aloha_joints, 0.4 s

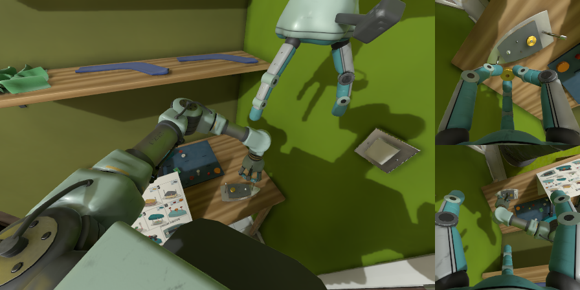R joints 160 -2 -133 82 -44 99 108, 383 22 619, 0 0 -100, 0 100 0, 142, tips 0 -82 147, 71 41 147, -71 41 147. L joints 86 16 -112 83 111 -79 33, 522 60 147, 0 0 -100, -52 85 0, 19, tips 0 18 146, 15 -9 146, -15 -9 146. Torso joints 461. Base. Camera 101 34 745, 65 30 -70, 42 -91 0
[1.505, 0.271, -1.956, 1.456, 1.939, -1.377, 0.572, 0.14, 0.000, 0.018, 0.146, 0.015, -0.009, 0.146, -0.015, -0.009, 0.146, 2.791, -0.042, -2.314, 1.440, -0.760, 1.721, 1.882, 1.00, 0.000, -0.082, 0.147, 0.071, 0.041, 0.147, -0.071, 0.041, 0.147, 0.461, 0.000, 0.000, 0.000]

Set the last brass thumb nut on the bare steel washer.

[1.486, 0.269, -1.956, 1.446, 1.916, -1.361, 0.566, 0.03, 0.000, 0.010, 0.142, 0.004, -0.002, 0.141, -0.004, -0.003, 0.141, 2.792, -0.041, -2.314, 1.441, -0.759, 1.721, 1.882, 1.00, 0.000, -0.082, 0.147, 0.071, 0.041, 0.147, -0.071, 0.041, 0.147, 0.461, 0.000, 0.000, 0.000]
